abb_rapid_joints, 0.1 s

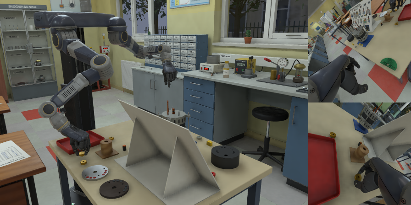R joints 12 64 119 80 -43 -89 -145, 357 -423 847, 0 0 -100, 83 56 0, 8, tips 15 31 124, 15 64 125, 6 44 68, -10 40 60, -21 40 54. L joints 90 65 -94 111 82 -61 -28, 406 270 1021, 0 0 -100, -70 71 0, 38, tips 15 -10 124, 15 -83 125, 6 -43 74, -10 -40 66, -21 -39 59. Torso joints 699. Base. Camera 1171 -1107 1360, -51 81 -28, 85 53 -3
T_ROB_R: MoveAbsJ [11.6,64.5,118.7,79.7,-42.9,-89.2,-145.3], vmax, fine, tool0;
T_ROB_R: g_MoveTo 8.1;
T_ROB_R: Set_thumb [15.2,30.7,124.2];
T_ROB_R: Set_index [15.1,64.0,124.9];
T_ROB_R: Set_middle [6.3,43.6,67.6];
T_ROB_R: Set_ring [-9.6,40.5,59.7];
T_ROB_R: Set_little [-21.1,39.8,54.0];
T_ROB_L: MoveAbsJ [89.8,65.3,-94.3,110.6,82.0,-61.1,-28.5], vmax, fine, tool0;
T_ROB_L: g_MoveTo 37.5;
T_ROB_L: Set_thumb [15.5,-10.4,124.4];
T_ROB_L: Set_index [15.0,-82.6,125.1];
T_ROB_L: Set_middle [6.1,-43.4,74.2];
T_ROB_L: Set_ring [-9.6,-39.8,65.8];
T_ROB_L: Set_little [-21.3,-38.8,59.4];
Set_torso [699.0];
Set_base [0.0,0.0,0.0];

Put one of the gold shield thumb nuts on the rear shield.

T_ROB_R: MoveAbsJ [10.0,67.5,117.2,84.2,-44.6,-92.2,-144.8], vmax, fine, tool0;
T_ROB_R: g_MoveTo 0.0;
T_ROB_R: Set_thumb [15.9,40.6,121.6];
T_ROB_R: Set_index [16.6,54.0,122.0];
T_ROB_R: Set_middle [6.3,43.6,66.4];
T_ROB_R: Set_ring [-9.7,41.6,57.5];
T_ROB_R: Set_little [-20.8,40.1,52.7];
T_ROB_L: MoveAbsJ [89.9,65.2,-94.5,110.5,81.9,-61.0,-28.6], vmax, fine, tool0;
T_ROB_L: Set_thumb [15.9,-10.9,123.8];
T_ROB_L: Set_index [15.6,-83.2,125.1];
T_ROB_L: Set_middle [6.1,-43.5,74.6];
T_ROB_L: Set_ring [-9.6,-39.7,65.8];
T_ROB_L: Set_little [-21.2,-38.9,59.4];
Set_torso [699.9];
Set_base [0.1,0.0,0.0];
